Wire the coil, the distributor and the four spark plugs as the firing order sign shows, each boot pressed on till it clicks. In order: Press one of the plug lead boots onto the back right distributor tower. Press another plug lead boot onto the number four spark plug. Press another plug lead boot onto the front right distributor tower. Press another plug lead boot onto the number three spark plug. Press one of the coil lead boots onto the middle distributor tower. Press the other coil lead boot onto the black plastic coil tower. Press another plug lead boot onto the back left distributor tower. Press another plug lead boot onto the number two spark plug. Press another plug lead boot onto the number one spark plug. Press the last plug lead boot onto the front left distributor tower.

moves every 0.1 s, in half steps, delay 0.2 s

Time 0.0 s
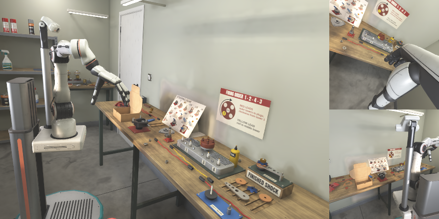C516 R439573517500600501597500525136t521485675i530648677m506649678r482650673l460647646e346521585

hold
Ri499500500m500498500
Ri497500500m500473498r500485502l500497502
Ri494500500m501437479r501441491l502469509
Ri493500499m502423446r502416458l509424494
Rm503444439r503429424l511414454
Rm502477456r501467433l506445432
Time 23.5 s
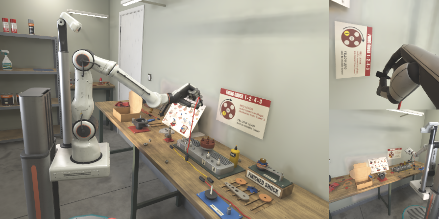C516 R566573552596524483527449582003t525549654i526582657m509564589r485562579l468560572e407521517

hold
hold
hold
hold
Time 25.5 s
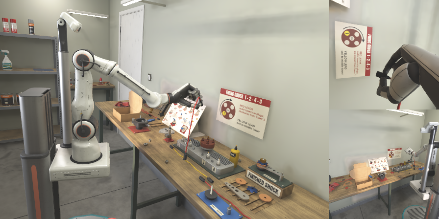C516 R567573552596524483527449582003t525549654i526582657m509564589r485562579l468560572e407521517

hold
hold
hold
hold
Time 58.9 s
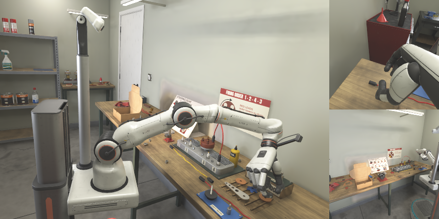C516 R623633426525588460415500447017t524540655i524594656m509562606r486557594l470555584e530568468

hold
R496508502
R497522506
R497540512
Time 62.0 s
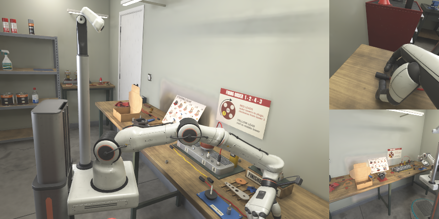C516 R623673412524588459414500450015t524541654i524592656m509562605r486557594l470555584e537584462

Rt500502500
Rt500502500i501496500
Rt500503500i501496500
Ri500496500
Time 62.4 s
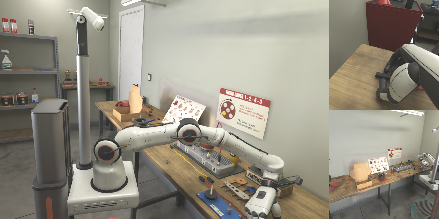C516 R623673412524588459414500450009t525544654i525588656m509562605r486557594l470555584e537584462

Rt499503500i500496500
Rt499503500i500496500
Rt499504500i500496500
Rt500505498i501495498m500500498r500501498l500500499
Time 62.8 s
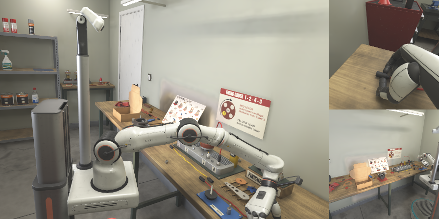C516 R623673412524588459414500450004t525547654i525584656m509562605r486557594l470555584e537584462

Rt501511495i502489494m500500495r500500496l501500496
Rt502517491i503484490r500500496
Rt502516492m500500495r500500496l501501496
Rt501513495i502487494m500500496r500500496l501501496
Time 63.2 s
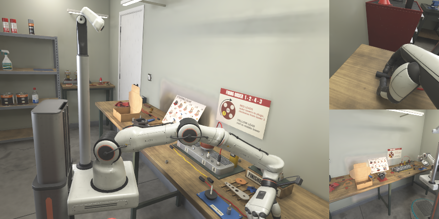C516 R623673412524588459414500450002t525549654i526582656m509562602r486557591l470556582e537584462

Rt501508498i502491497m500500496r500501496
Rt500506498i501493497m500500496r500501496l500501497
Rm500500496r500501496l500501497
R498498500t501510496i502489495m500500496r500501496l500501497
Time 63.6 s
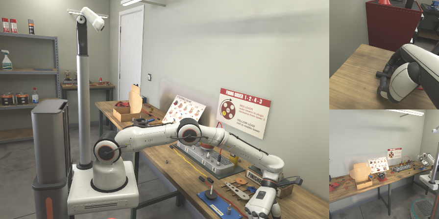C516 R623673412524588459414500450001t525549654i526582656m509562597r486557586l470557577e537584462

R498492502t501512495i502488494m500500496r500501496l500501497
R498484502t501511495m500501496
R496470504t501507497i501492496m500501497r499501497l500501498
R493458507500498498500m500502498r499502498l500501499
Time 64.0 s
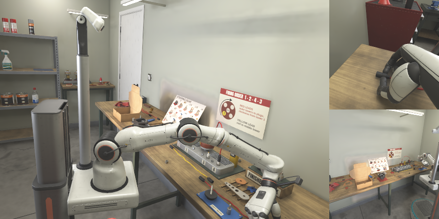C516 R623672413524588459414500450001t524549654i526582656m509562592r486558582l469558574e536583462

R491442513
R492426515500498496500t501508497r500502499
R490414519499498494500t502510496i502490495
R488410521501498494500t502512495i502488494
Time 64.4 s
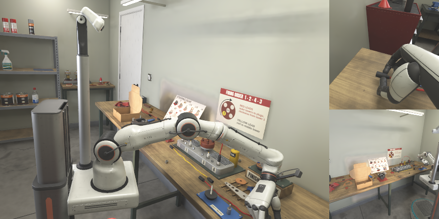C516 R622662415526588460414501448003t525549654i526582656m509564589r486560579l469559572e533573463

R488406523501496494500t502514494i503487493
R489404525499494494500t502516493i503485492
R488408523501492494500t502517492i503483491
R488412523501490494500
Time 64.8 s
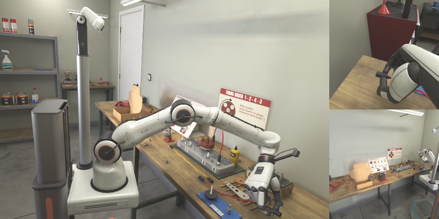C516 R621642419532586461416506446002t525549654i526582656m509564589r486560579l469559572e525559465

R490418521502484496500t503518492
R492424523502478498500
R494436521502474502500
R498444520502470504500
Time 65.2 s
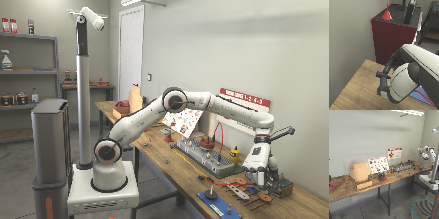C516 R620623425539585466423510437002t525550654i526581656m509564589r486560579l469559572e514547467

R500450520502468504500
R500452520502466502500
R500456520500464502500
R502454522498464502500
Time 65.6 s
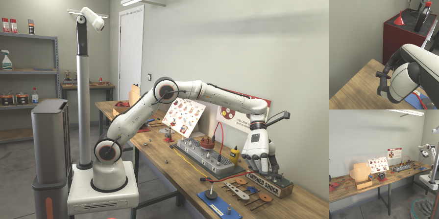C516 R620612430544587477439510421002t525550654i526581656m509564589r486560579l469559572e505539467

R502454522498464502500
R502454522498464500500
R502452522498464500500t502516493i503484491
R502454522496464500500t502517492i503482490
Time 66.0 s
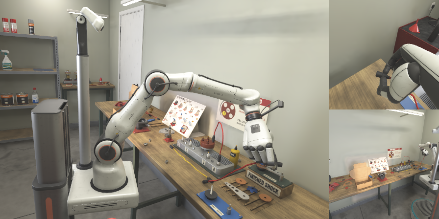C516 R622602436547587489463508407002t525550654i526581656m509564589r486560579l469559572e495533467

R502454522494464499500
R502454522494466499500
R502452522494466499500
R502452522494466497500
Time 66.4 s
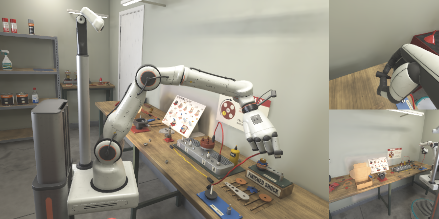C516 R623593441549587499490505401002t525550654i526581656m509564589r486561579l469559572e487528467

R502454522492468497500
R502452522489468495500
R502452522489468495500
R502452522489468495500
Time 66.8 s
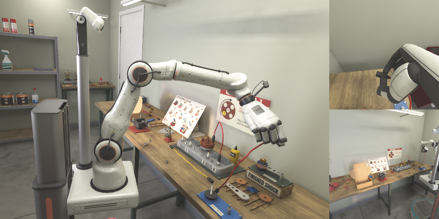C516 R624583447549587506515498401002t525550654i526581656m509564589r486561579l469559572e479525466

R503452524487468493500
R503452524485468494500
R503452524485468492500
R504452522485470492500
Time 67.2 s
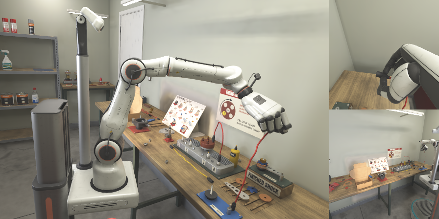C516 R626573452550586510539488409002t525550654i526581656m509564589r486561579l469559572e473524466

R502454522485472492500
R502458520485474492500
R502464516489478493500
R501474512491484495500
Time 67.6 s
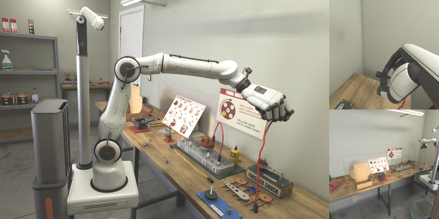C516 R627563457552585511557475422002t525550654i526581656m509564589r486561579l469559572e468523465

R501482508493490495500t503516493i503484491
R499486506498492496500t502511496i502488494m500500499r499501499l500500499
R498492502500496498500t502507497i502492496
hold
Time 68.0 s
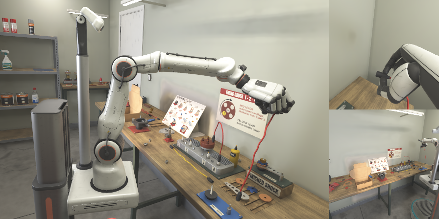C516 R628558460554584511564468431002t525550654i526581656m509564589r486561579l469559572e466522465

Rt501508497l501500500
Rm500500501
hold
hold
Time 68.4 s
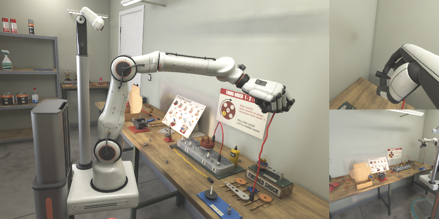C516 R628557460554583512565468431003t526549654i526582656m509564588r485561578l468560571e466522465

R494498503498498500500
R493498507496494500500
R487498511494490499500
R482498516490488497500
